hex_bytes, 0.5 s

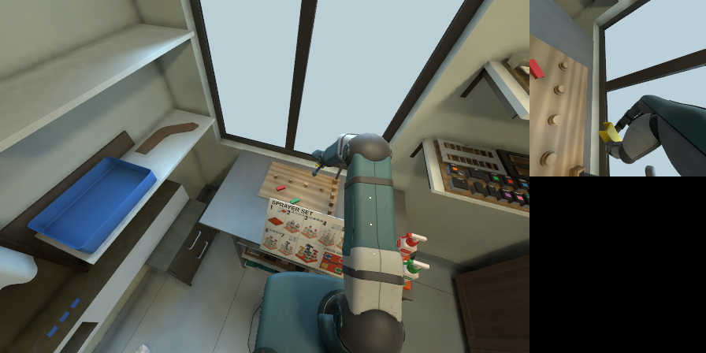R 298 789 695, 40 90 17, -37 -1 93, 7, tips 15 31 124, 15 61 125, 7 45 63. Base. Camera 1028, 0 79 61, 100 0 0

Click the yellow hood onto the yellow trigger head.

67120C8498C7805999FFF800800800800800800800800800800800800
